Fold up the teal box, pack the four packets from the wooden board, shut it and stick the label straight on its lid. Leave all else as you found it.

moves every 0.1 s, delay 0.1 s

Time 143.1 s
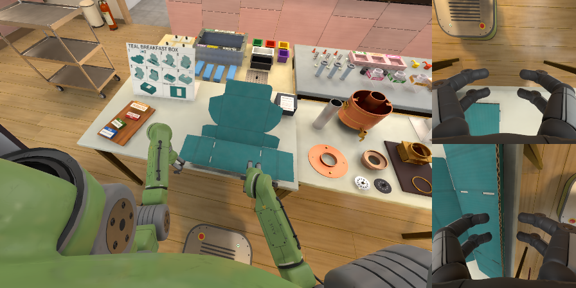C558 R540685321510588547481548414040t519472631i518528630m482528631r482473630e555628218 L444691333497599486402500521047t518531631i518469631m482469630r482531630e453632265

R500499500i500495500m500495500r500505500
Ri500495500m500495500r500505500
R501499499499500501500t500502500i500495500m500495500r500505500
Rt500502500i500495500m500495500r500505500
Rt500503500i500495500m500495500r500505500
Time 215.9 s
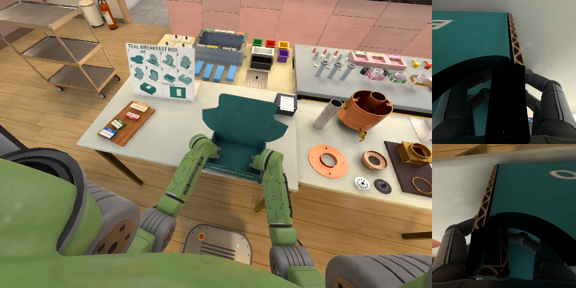C558 R554693338509592538403499526005t518488629i518509628m482510628r482489629e550641238 L491692355511590542403500525005t519510629i518489628m482490629r482510630e456632260

R491497476501497500500i500491495r500510495 L489497469500497500500t499496497i499510493m498508495r498489494
R493499483500498500500 L492498478500498500500i499510493m499507496r498490495
R496500491 L495500488i499509493m499507496r498490495
Lt500496497i499509493m499507496r498491495
Li499509493m499507496r498491495
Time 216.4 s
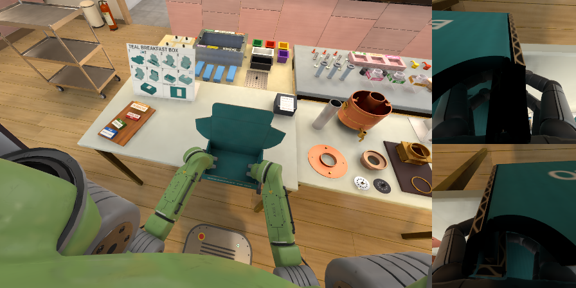C558 R550692329508591540402499522005t518488629i518509628m482509629r482488629e551641228 L487691344509590543402500521005t518510629i518489628m482489629r482510630e450631247

Li499509493m498507496r498491495
Li499509493m498507496r498491495
Li499509493m498506496r498491495
L500500498i499509493m498506496r498491495
Li499509494m498506497r498491496
Li499509494m498506497r498491496
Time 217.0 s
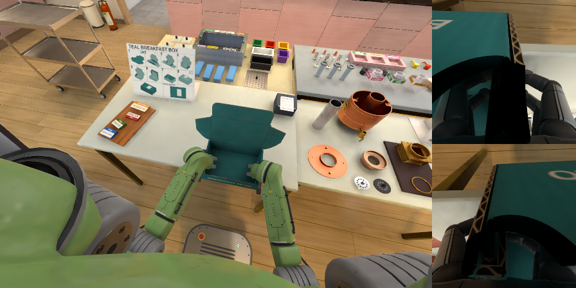C558 R550692329508591540402499522005t518488629i518509628m482509629r482489629e551641228 L487691344509590543402500521005t518510629i518489628m482489628r482510630e450631247

Li499509494m498506497r498491496
Ri500490494 Li499509494m498506497r498491496
Li499509494m498506497r498491496
R500498499 L500498499i498509494m498506497r498491496
R500491499e500491500 L500492499i498509494m498506497r498491496e500493500
R500483499e500482500 L500483499i498509494m498506497r498491496e500484501
R500477500e500477500 L500477499i498509494m498506497r498491496e500478501
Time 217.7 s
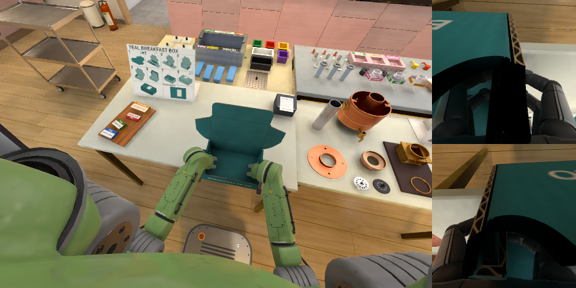C558 R550692329508591540402499522005t518488629i518509628m482509629r482488629e551640227 L487691343509590543402500521005t518510629i518489628m482489628r482510630e450631246

R500475499e500477501 L500475499i498509494m498506497r498491496e500477500
R500476499e500477500 L500476499i498509494m498506497r498491496e500477500
R499481500e500479500 L500481499i498509494m498506497r498491496e500479500
R499489500e500487500 L500489499i498509494m498506497r498491496e500487500
Li498509494m498506497r498491495
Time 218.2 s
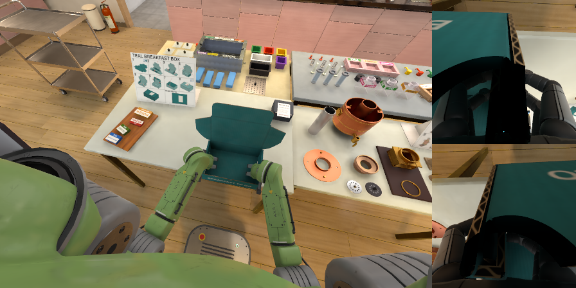C558 R550692329508591540402499522005t518488629i518509628m482509629r482488629e551641228 L487691344509590543402500521005t518510629i518489628m482489628r482510630e450632247

Li498509494m498506497r498491495
Li498509494m498506497r498491495
R500499499t500505498i500490493m500492495 Li498509494m498506497r498491495
Li498509494m498506497r498491495
Li498509494m498506497r498491496 B502502501
Li498509494m498506497r498491496 B508507504
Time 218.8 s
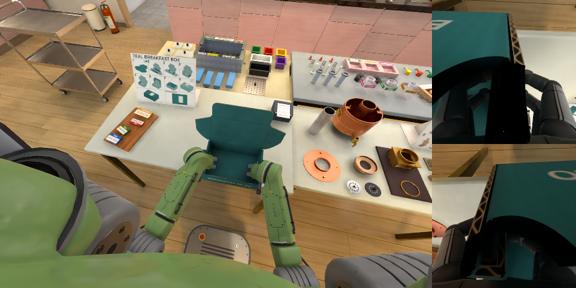C558 R550692329508591540402499522005t518488629i518509628m482509629r482488629e551640227 L487691343509590543402500521005t518510629i518489628m482489628r482510630e450631247

Li498509494m498506497r498491496 B516515509
Li498509494m498506497r498491495 B525524514
Li498509494m498506497r498491495 B532531517
Li498509494m498506497r498491495 B538537520
Li498509494m498506497r498491495 B542541523
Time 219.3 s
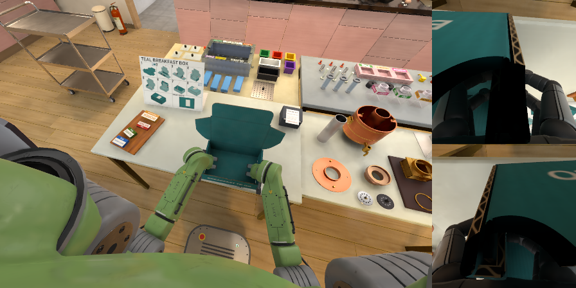C558 R549692330508591540402499522005t518488629i518509628m482509629r482488629e549641229 L486691345508590543402499521005t518510629i518489628m482489628r482510630e448631248

Li498509494m498506497r498491495 B545544525
Ri500489492m500492496 Li498509494m498506497r498491496 B546544525
Li498509494m498506497r498491495 B545544525
Li498509494m498506497r498491495 B542541524
Li498509494m498506497r498491495 B539538522
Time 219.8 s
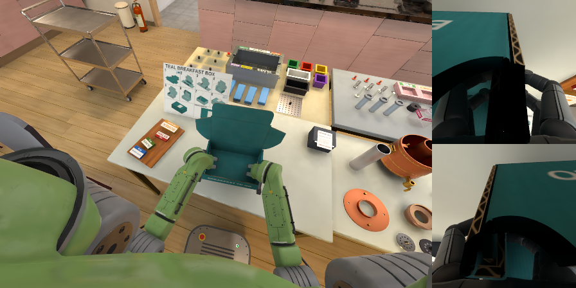C558 R550692329508591540402499522005t518488629i518509628m482509629r482488629e551640227 L487691343509590543402500521005t518510629i518489628m482489628r482510630e450631246

Li498509494m498506497r498491495 B534533519
Li498509494m498506497r498491495 B528527515
Li498509494m498506497r498491495 B520519511
Li498509494m498506497r498491495 B512511507
Li498509494m498506497r498491495
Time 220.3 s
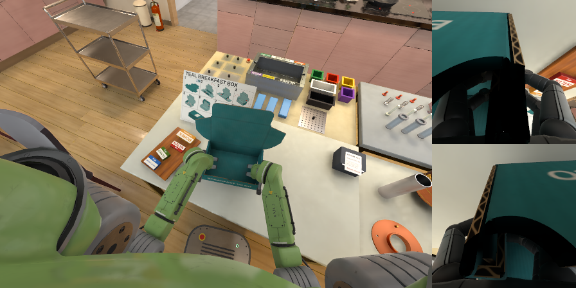C558 R551692328509591540402500522005t518488629i518509628m482509629r482488629e552640225 L488691342509590543402500521005t518510629i518489628m482489628r482510630e451631244

Li498509494m498506497r498491495
Li498509494m498506497r498491495
Li498509494m498506497r498491495
Li498509494m498506497r498491495
Li498509494m498506497r498491495
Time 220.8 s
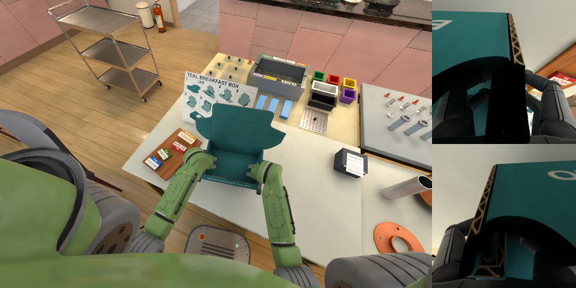C558 R550692329508591540402499522005t518488629i518509628m482509629r482488629e550640228 L487691344509590543402499521005t518510629i518489628m482489628r482510630e449631248

Li498509494m498506497r498491495
Li498509494m498506497r498491495
Li498509494m498506497r498491495
Li498509494m498506497r498491495
R500503499 L500503499i498509494m498506497r498491495
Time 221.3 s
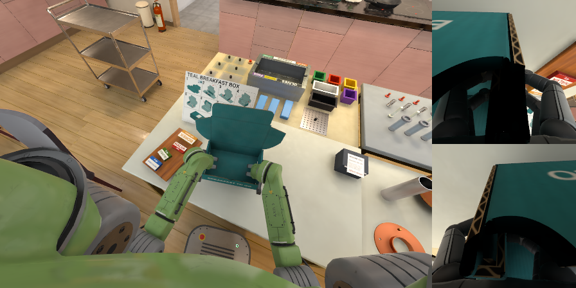C558 R550692329508591540402499522005t518488629i518509628m482509629r482488629e551640227 L487691343509590543402500521005t518510629i518489628m482489628r482510630e450631246

R500514500 L500514500i498509494m498506497r498491495
R500525500i500489491r500509496 L500525500i498509494m498506497r498491495
R500533499 L500533499i498509494m498506497r498491495
R500533499 L500532499i498509494m498506497r498491495
R500525499 L500525498i498509494m498506497r498491495
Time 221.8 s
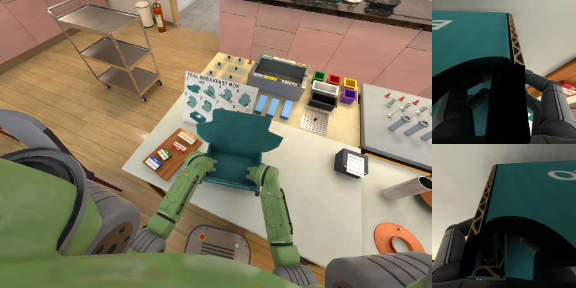C558 R550702329508591540402499522005t518488629i518509628m482509629r482488630e551642227 L487701344509590543402500521005t518510629i518489628m482489628r482510630e450633247

R500514499 L500515499i498509494m498506497r498491495
R500506498 L500506499i498509494m498506497r498491495
Lt500497498i498509494m498506497r498491495
Li498509494m498506497r498491495
Li498509494m498506497r498491495
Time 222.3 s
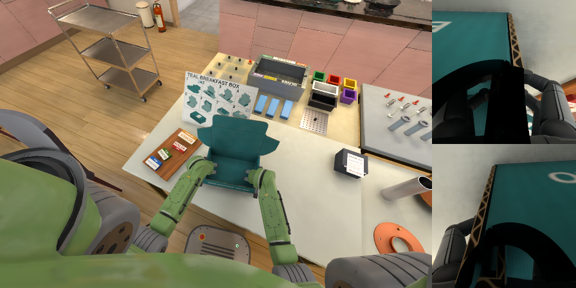C558 R550709330508591540402499522005t518488629i518509627m482509629r482488630e551643229 L487709344509590542402500521005t518510629i518489628m482490629r482510630e451635249

Rt500503499i500493495m500495498r500506497 Lt500498499i499506496m499504498r499494497
Rt500501500i500498499m500499500r500502500 Lt500499499i500502499m500501499r500498499
R500501498t500499500i500501500m500501500r500499500 L499500499t500501500i500499500m500499500r500501500
Rt500498500m500501500 L499499499t500502500i500498500m500499500r500501500
R500498498500500500500t500498500i500502500m500502500r500498500 L500497498501500500500t500502500i500498500m500498500r500502500
R499490497498500500500t500497500i500503500m500503500r500497500 L500489498498500501500t500503500i500498500m500498500r500502500
R500479498496500501500t500494500i500508501m500509500r500493500 L500479498495500501500t500507500i500493500m500492500r500509499
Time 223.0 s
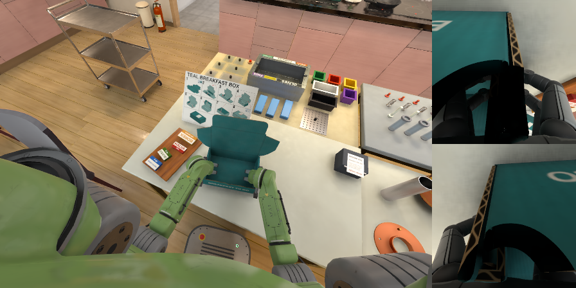C558 R550708329508592538402499522009t518485630i518511627m482511630r482486630e550643228 L487708343508591541402500521010t518513629i518487628m482487629r482513630e451635249

R500467498492500502500t500493500i500509502m500510500r500492500 L500467497491500502500t500508501i500490501m500491501r500509500
R500459497489500502500t500495501i500508503m500508501 L500461496488500502500t500507501i500493502m500493501
R500455497488500502500i500505502 L499457496487500503500
R504457496488500502500i500503501 L495458497486500503500t500502501
R513464492488500503500 L485464498487500503500
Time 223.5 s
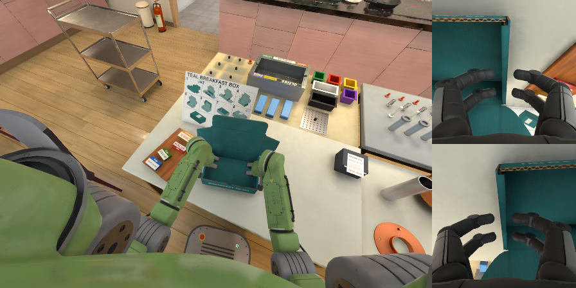C558 R550689327505597523402500522027t518478630i518521630m482521630r482478630e550639236 L487689341505597524402500521028t518522630i518478630m482479630r482522630e453630254

R521472489489500503500 L476472498488500503500
R521480489491500502500 L476481498491500502500
R516488491494500501500 L482488499494500501500
R508494495497500500500 L490494499
hold
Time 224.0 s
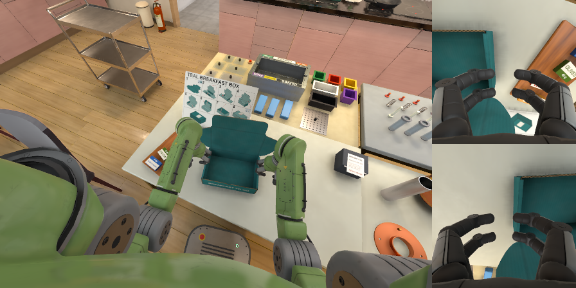C558 R559677322501600508402499521028t518478631i518522630m482522630r482478630e551634243 L476677340502600507402500521029t518523631i518478630m482479630r482522630e455623262

hold
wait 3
L500499500
hold
hold
hold
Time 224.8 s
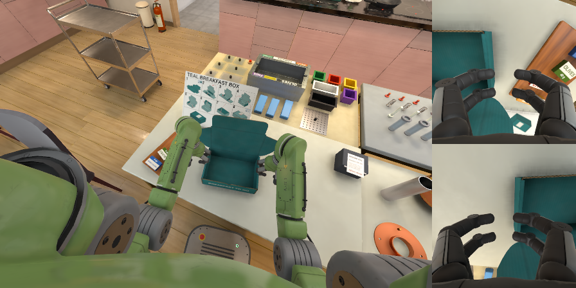C558 R559677322501600507402500522028t518478631i518522630m482522630r482478630e551633243 L476677340502600507402500521029t518523631i518478630m482479630r482522630e455623262

Lt500503504i500497504m500496504r500504504
Lt500515512i500484513m500483513r500517513
Lt500533517i500465517m500464517r500535517
Lt500543512i500456512m500455512r500544512
Lt500534503i500469504m500469504r500531504
Lt500519498i500481498m500481498r500519498
